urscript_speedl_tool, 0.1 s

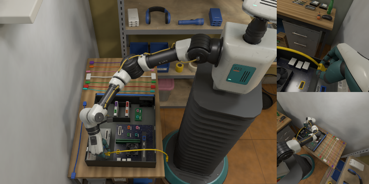R -153 1112 438, 38 92 -6, -9 -2 -100, 6, tips 16 32 124, 15 61 125, 7 45 63, -10 43 56, -22 42 50. Base. Camera 1215, 0 81 59, 100 0 0

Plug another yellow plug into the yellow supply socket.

speedl(in_tool([-0.012, 0.003, -0.009, 0.00, 0.00, 0.00]), a=5)
rq_move(255)
set_thumb([0.000, 0.000, 0.000])
set_index([0.000, 0.000, 0.000])
set_middle([0.000, 0.000, 0.000])
set_ring([0.000, 0.000, 0.000])
set_little([0.000, 0.000, 0.000])
set_base([0.000, 0.000, 0.00])
